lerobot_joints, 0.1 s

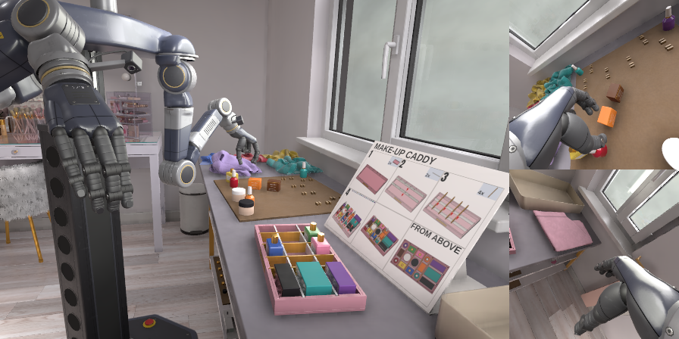R joints 81 68 -66 127 54 -100 48, 401 -331 1013, 0 0 -100, 94 -34 0, 96, tips 15 -12 123, 21 106 124, 4 106 125, -13 107 122, -28 104 102. L joints 28 1 57 127 15 -94 -20, 172 504 871, 0 0 -100, -51 -86 0, 44, tips 15 -17 124, 24 -76 125, 6 -77 126, -10 -40 66, -21 -40 59. Torso joints 559. Base. Camera 762 -609 1143, -43 87 -24, 89 45 2
{"right_j1.pos": 80.6, "right_j2.pos": 68.4, "right_j3.pos": -65.6, "right_j4.pos": 126.7, "right_j5.pos": 53.8, "right_j6.pos": -99.6, "right_j7.pos": 48.4, "right_grip.pos": 100, "right_thumb_x.pos": 15.0, "right_thumb_y.pos": -12.0, "right_thumb_z.pos": 123.1, "right_index_x.pos": 21.1, "right_index_y.pos": 105.6, "right_index_z.pos": 124.2, "right_middle_x.pos": 4.0, "right_middle_y.pos": 106.3, "right_middle_z.pos": 125.3, "right_ring_x.pos": -12.5, "right_ring_y.pos": 106.7, "right_ring_z.pos": 121.6, "right_little_x.pos": -28.1, "right_little_y.pos": 104.4, "right_little_z.pos": 102.2, "left_j1.pos": 27.7, "left_j2.pos": 0.7, "left_j3.pos": 57.1, "left_j4.pos": 127.5, "left_j5.pos": 14.6, "left_j6.pos": -93.8, "left_j7.pos": -19.8, "left_grip.pos": 46, "left_thumb_x.pos": 15.2, "left_thumb_y.pos": -17.3, "left_thumb_z.pos": 124.5, "left_index_x.pos": 23.7, "left_index_y.pos": -76.1, "left_index_z.pos": 125.4, "left_middle_x.pos": 5.9, "left_middle_y.pos": -76.9, "left_middle_z.pos": 125.8, "left_ring_x.pos": -9.9, "left_ring_y.pos": -40.0, "left_ring_z.pos": 66.1, "left_little_x.pos": -21.3, "left_little_y.pos": -39.5, "left_little_z.pos": 59.2, "t1.pos": 558.5, "forward.pos": 0.0, "left.pos": 0.0, "turn_left.pos": 0.0}

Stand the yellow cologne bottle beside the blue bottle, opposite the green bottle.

{"right_j1.pos": 80.6, "right_j2.pos": 68.4, "right_j3.pos": -65.6, "right_j4.pos": 126.7, "right_j5.pos": 53.8, "right_j6.pos": -99.6, "right_j7.pos": 48.5, "right_grip.pos": 100, "right_thumb_x.pos": 14.9, "right_thumb_y.pos": -12.0, "right_thumb_z.pos": 123.1, "right_index_x.pos": 21.1, "right_index_y.pos": 105.6, "right_index_z.pos": 124.3, "right_middle_x.pos": 3.9, "right_middle_y.pos": 106.3, "right_middle_z.pos": 125.3, "right_ring_x.pos": -12.6, "right_ring_y.pos": 106.7, "right_ring_z.pos": 121.6, "right_little_x.pos": -28.2, "right_little_y.pos": 104.3, "right_little_z.pos": 102.2, "left_j1.pos": 38.9, "left_j2.pos": 11.9, "left_j3.pos": 63.1, "left_j4.pos": 121.8, "left_j5.pos": 13.3, "left_j6.pos": -98.6, "left_j7.pos": -36.2, "left_grip.pos": 46, "left_thumb_x.pos": 15.4, "left_thumb_y.pos": -17.9, "left_thumb_z.pos": 124.5, "left_index_x.pos": 23.7, "left_index_y.pos": -75.8, "left_index_z.pos": 125.4, "left_middle_x.pos": 5.9, "left_middle_y.pos": -77.0, "left_middle_z.pos": 125.8, "left_ring_x.pos": -10.0, "left_ring_y.pos": -39.9, "left_ring_z.pos": 66.2, "left_little_x.pos": -21.0, "left_little_y.pos": -39.6, "left_little_z.pos": 59.2, "t1.pos": 558.5, "forward.pos": -0.2, "left.pos": 0.0, "turn_left.pos": 0.0}
